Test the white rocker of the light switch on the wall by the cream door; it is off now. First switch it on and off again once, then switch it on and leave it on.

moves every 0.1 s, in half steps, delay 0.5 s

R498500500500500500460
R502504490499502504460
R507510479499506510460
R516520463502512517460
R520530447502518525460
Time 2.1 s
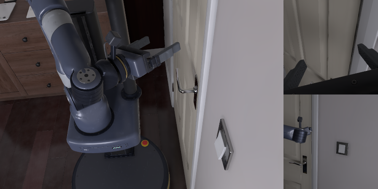C549 R503612390575507566564468430110e422583424

R525534436499522529460
R523534434499522529460
R523534436499522529460
R521534435499522529460
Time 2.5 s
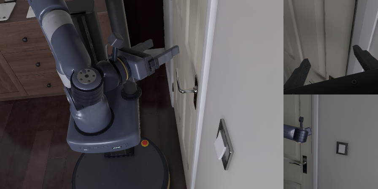C549 R504613387576511563564471428087e423583423

R521534435499524529460
R519534433499524529462
R520532431497524528500
R518532428497526526500
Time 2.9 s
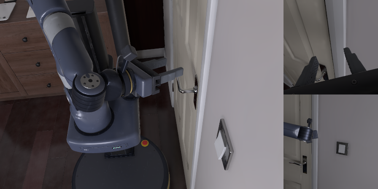C549 R510622372582530550555485418047e426581416

R518532430497526526500
R516532430497524526500
R517530426496526526500
R517530426496526526500
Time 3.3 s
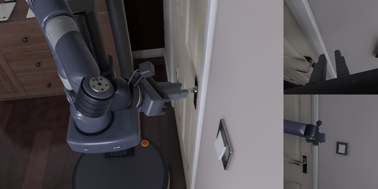C549 R515629357581548535542495410011e429581409

R514526436496524524500
R510522443497522520500
R507516454497516514500
R506512467498512510500
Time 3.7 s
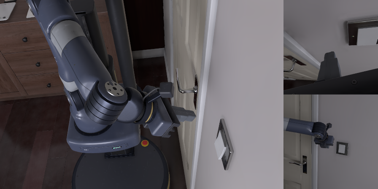C549 R519635343576562522527500404000e432581404

R503506480499508506500
R500502494
hold
hold
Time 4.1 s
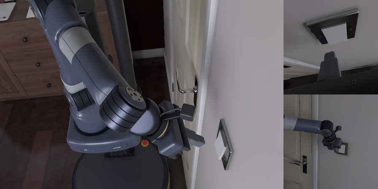C549 R522641330567574508511501401000e437582396

R498498501
hold
hold
R495498503
hold
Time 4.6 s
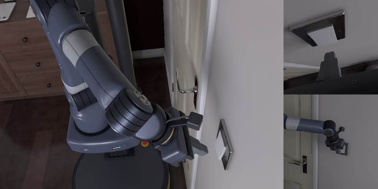C549 R523642326565576504506500400000e439582393

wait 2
R510500501
R520500501
R526500503
R524500502
R520500501
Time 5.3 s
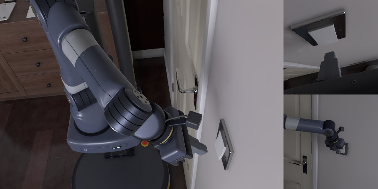C549 R523642326565576504506500400000e439582394

R516500502
hold
R504498501
R492494500
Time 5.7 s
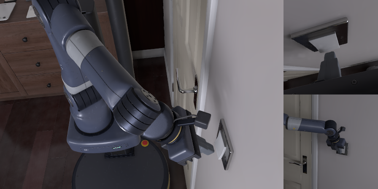C549 R528643327565576504506500400000e441583393

R482486499
R479470501
R489460501
R501466502
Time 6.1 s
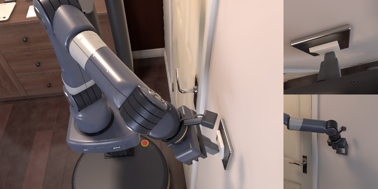C549 R530643327565576504506500400000e442583391

R512480501
R516490502
R514496502
R508498500
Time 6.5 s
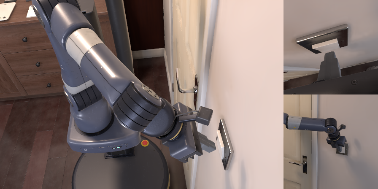C549 R527638327565576504506500400000e441583393

R502500499
R492504500
R482512499
R480528499
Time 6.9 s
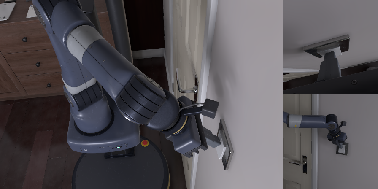C549 R530634327565576505507500400000e441583392

R487538501
R502532500
R512518501
R516508502
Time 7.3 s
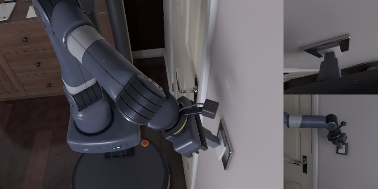C549 R529635327565576505507500400000e441583392

R514502502
hold
R502498500
R490498499
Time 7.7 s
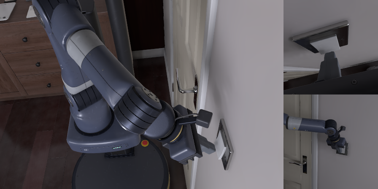C549 R529642327565576505506500400000e441583392

R475498500
R477500500
hold
hold
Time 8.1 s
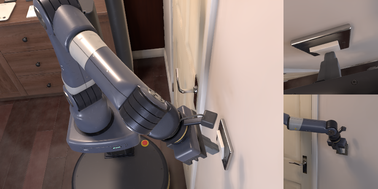C549 R530643327565576505507500400000e442583391

hold
R484494500500500500540
R467490500500500500540
R449486499500500500540
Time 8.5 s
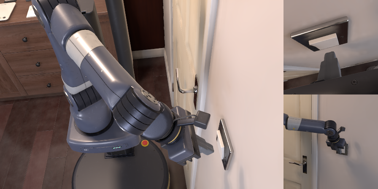C549 R527643327565576504507500400000e441583393

R438484499500500500540
R431482497500500500540
R429482496500500502540
R431482497500500502540
R435484498500500500540
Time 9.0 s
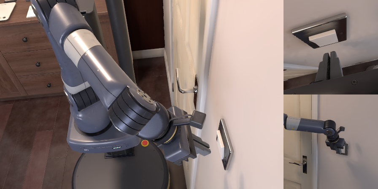C549 R524642326565576504506500400007e439582394

R447486499500500500540
R459488500500500500540
R469492500500500500540
R479496501
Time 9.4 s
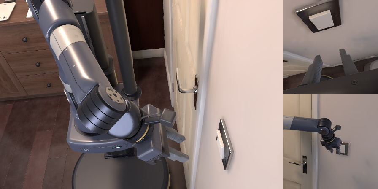C549 R509638326565576504506500400043e435581399

hold
R496498499
hold
hold
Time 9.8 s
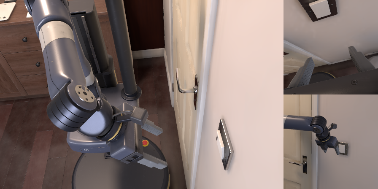C549 R497635325565576504506500400084e432581403

hold
hold
hold
R500500500
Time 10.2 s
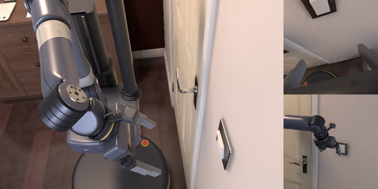C549 R495635325565576504506500400110e432581403

hold
hold
hold
hold
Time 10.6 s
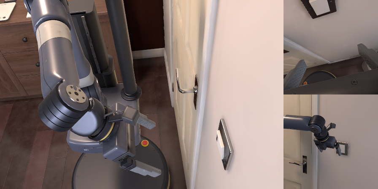C549 R495635325565576504506500400110e432581403

hold
hold
hold
hold
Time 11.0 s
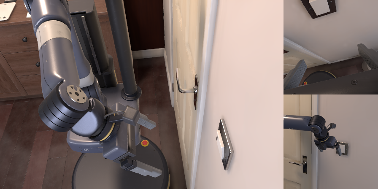C549 R495635325565576504506500400110e432581403

done
